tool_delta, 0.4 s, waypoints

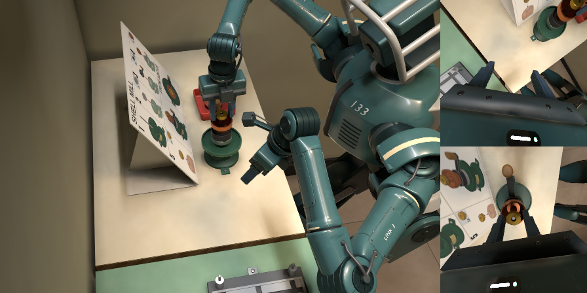R 8 907 954, -1 100 0, 97 1 26, 38. L 89 867 738, -32 91 26, 61 -1 79, 78. Base. Camera 1894, 0 73 68, 100 0 0

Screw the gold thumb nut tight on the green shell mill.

R500500500500500407500 L500500500501500500500 B500500500
